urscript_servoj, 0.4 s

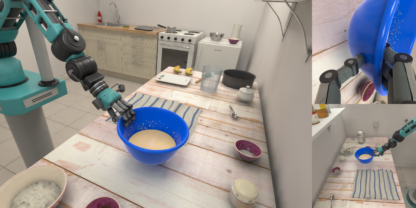R joints -86 50 97 -2 -14 -1, 55 686 117, 2 74 -67, 3 67 74, 0, tips 0 -6 120, 19 10 123, 0 7 123, -19 9 123. Camera 470 960 461, -81 -34 -48, -41 91 5
servoj([-1.5085, 0.8645, 1.6849, -0.0276, -0.2428, -0.0203])
rq_move(255)
set_thumb([0.000, -0.006, 0.120])
set_index([0.019, 0.010, 0.123])
set_middle([0.000, 0.007, 0.123])
set_ring([-0.019, 0.009, 0.123])

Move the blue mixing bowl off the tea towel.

servoj([-1.5518, 1.0095, 1.3217, -0.0052, -0.0413, 0.0056])
set_thumb([0.000, 0.019, 0.103])
set_index([0.019, -0.005, 0.116])
set_middle([0.000, -0.010, 0.115])
set_ring([-0.019, -0.008, 0.114])
